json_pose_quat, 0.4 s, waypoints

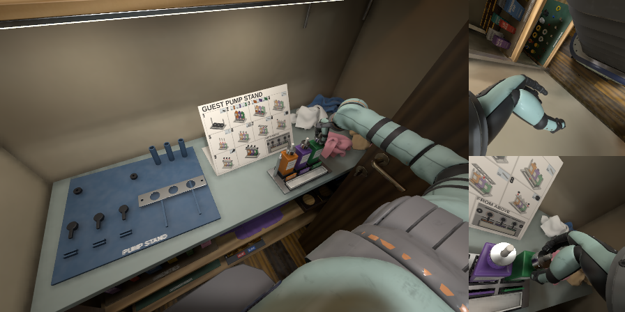R 369 -632 986, -1 0 -100, 78 -62 -1, 43, tips 13 11 105, 20 67 106, 6 68 106. L 23 325 612, -48 23 -85, -86 5 50, 39, tips 13 -4 104, 12 -75 105, 6 -36 62. Base. Head -31 46. Camera 74 -44 1482, 57 -36 -74, -52 -85 2
{"right": {"position": [0.369, -0.632, 0.986], "rotation": [0.004, -0.901, -0.434, 0.005], "gripper": 0.043, "thumb": [0.013, 0.011, 0.105], "index": [0.020, 0.067, 0.106], "middle": [0.006, 0.068, 0.106]}, "left": {"position": [0.023, 0.325, 0.612], "rotation": [0.105, 0.641, -0.716, -0.256], "gripper": 0.039, "thumb": [0.013, -0.004, 0.104], "index": [0.012, -0.075, 0.105], "middle": [0.006, -0.036, 0.062]}, "base": [0.000, 0.000, 0.000], "head": [-0.548, 0.803]}

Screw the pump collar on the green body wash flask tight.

{"right": {"position": [0.369, -0.633, 0.987], "rotation": [0.002, -0.643, -0.766, 0.001], "thumb": [0.013, 0.012, 0.105]}, "left": {"position": [0.024, 0.325, 0.612]}, "base": [0.000, 0.000, -0.001]}
